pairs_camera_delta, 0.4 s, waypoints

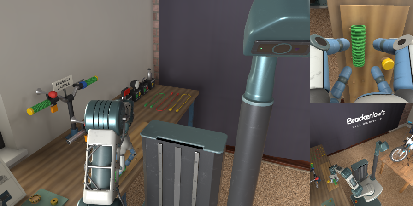R -163 265 1092, -14 87 48, -35 -50 80, 66, tips 0 -43 158, 43 0 158, 0 42 158, -42 0 157. Base. Camera 1570, -2 -91 -42

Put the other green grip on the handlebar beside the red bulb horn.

position x=+0 y=+40 z=+20 rotation rx=+0.0 ry=+0.0 rz=-0.1 grip=-1 thumb thumb_x=+0 thumb_y=+1 thumb_z=+0 index index_x=+0 index_y=+0 index_z=+0 middle middle_x=+0 middle_y=+0 middle_z=+0 ring ring_x=+0 ring_y=+0 ring_z=+0 | base forward=+0 left=+0 turn_left=+0.0
